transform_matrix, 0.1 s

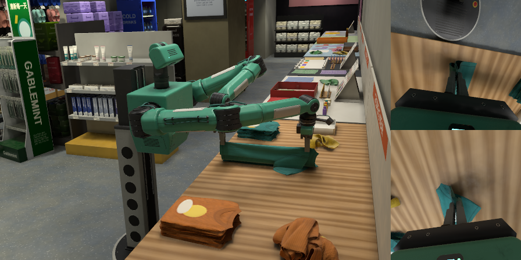R 741 -3 111, 1 15 -99, 0 -99 -15, 5. L 356 -4 112, -1 16 -99, 0 99 16, 5. Base. Camera 891 -1685 727, -35 89 -30, 93 36 -5
right matrix: 1.000 0.004 0.008 0.741 0.003 -0.989 0.149 -0.003 0.008 -0.149 -0.989 0.111; gripper: 0.005
left matrix: -1.000 -0.002 -0.006 0.356 -0.003 0.987 0.158 -0.004 0.006 0.158 -0.987 0.112; gripper: 0.005
base: 0.000 0.000 0.000

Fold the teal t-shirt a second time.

right matrix: 1.000 0.004 0.008 0.742 0.003 -0.983 0.183 -0.015 0.009 -0.183 -0.983 0.095; gripper: 0.006
left matrix: -1.000 -0.002 -0.006 0.355 -0.004 0.981 0.193 -0.017 0.005 0.193 -0.981 0.096; gripper: 0.007
